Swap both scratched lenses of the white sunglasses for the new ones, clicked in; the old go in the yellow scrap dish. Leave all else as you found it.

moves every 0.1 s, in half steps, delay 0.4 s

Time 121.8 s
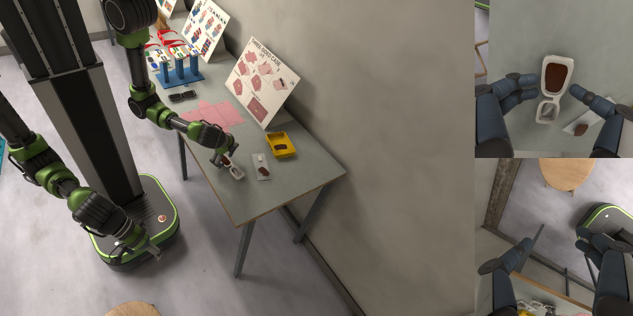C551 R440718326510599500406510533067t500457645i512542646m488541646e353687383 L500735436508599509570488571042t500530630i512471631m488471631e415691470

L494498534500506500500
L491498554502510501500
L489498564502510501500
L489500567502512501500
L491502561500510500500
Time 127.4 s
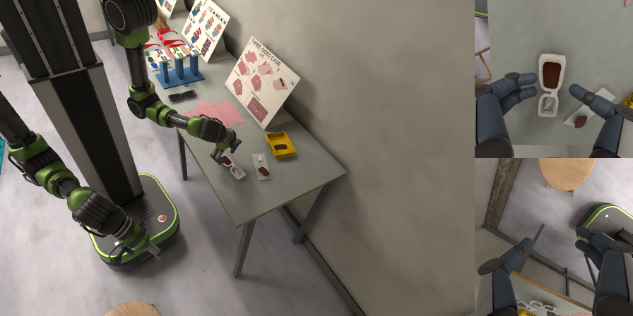C551 R440717326511599500406510533067t500457645i512542646m488541646e353687383 L501730437508599509576488564044t500530630i512470632m488469633e414691470

R497486501e501486498 L499484502e500486500
R497470501e501470498 L499470502e500470500
R497450501e501454498 L497452501e500454500
R499436502e504446498 L497438501e501448498
R499434502e504444498 L497434501e501446498
R499438502e504444498 L499436502e501446498
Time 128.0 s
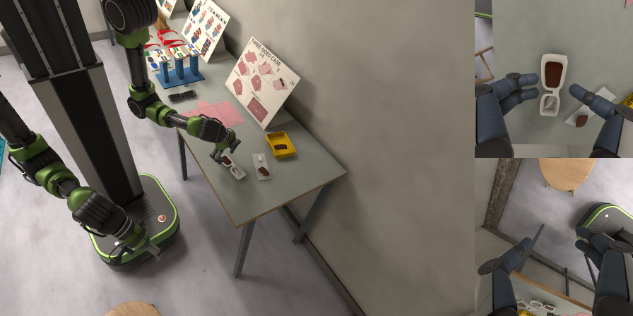C551 R440717326510599500406510533067t500457645i512542646m488541646e353687383 L501730437507599509576488564042t500530630i512471631m488472631e414691470

R499442502e501444498 L499442502e500446500
R497444501e500444500 L499446502e500444500
R497444501e500444500 L497444501e500444500
R497444501e500444500 L497444501e500444500
R499444502e501444498 L497444501e500444500
